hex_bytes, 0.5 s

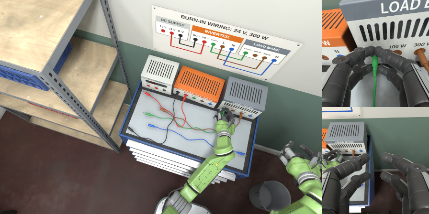R 498 823 151, 23 65 73, 95 0 -30, 18, tips 18 -17 146, 18 17 147, -18 17 146, -18 -17 147. L 339 1083 389, 22 42 88, 94 15 -30, 0, tips 18 5 147, 18 -7 147, -18 -12 146, -18 11 146. Base. Camera 1141, 1 93 36, 100 -1 0

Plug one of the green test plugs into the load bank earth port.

8007F77FD800800800DBB8008008008008008008008008008008008008127C48376DF806582FFF8008008008007F47FF800800800800800800800800800
